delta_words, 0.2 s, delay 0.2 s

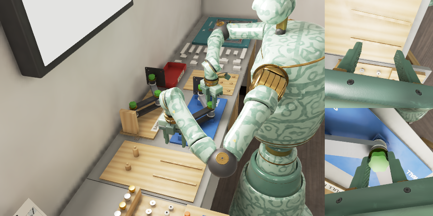R 163 913 1251, 0 100 0, 55 0 -83, 33. L -19 850 924, 0 100 0, 92 0 -38, 60. Base. Camera 1018, -5 59 81, 100 8 0

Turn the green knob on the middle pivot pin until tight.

R away 1 cw 53 close 31 L right 0 B500500500
